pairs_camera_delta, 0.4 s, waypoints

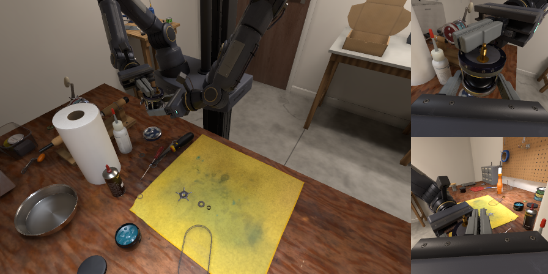R -180 -145 727, 57 64 -52, -82 41 -40, 3. L -171 -107 793, -90 7 42, 27 -66 70, 69. Base. Camera 594, 0 -73 -69

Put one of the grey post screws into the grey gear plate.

R: position x=-1 y=+1 z=+1 grip=+9 | L: position x=+0 y=+0 z=-1 rotation rx=+0.0 ry=-0.1 rz=+0.1 grip=-10 | base forward=+0 left=+0 turn_left=+0.0
